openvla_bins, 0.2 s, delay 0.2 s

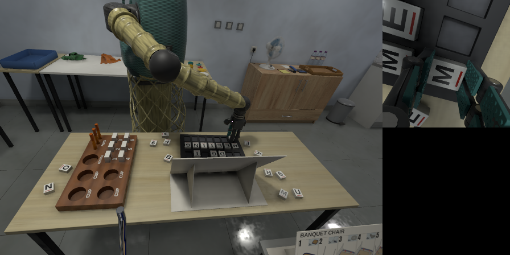R 252 59 1084, -9 80 59, -8 -60 80, 41. Base. Camera 705, 9 -80 -59

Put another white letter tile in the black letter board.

128 128 128 128 128 128 119 128 128 128
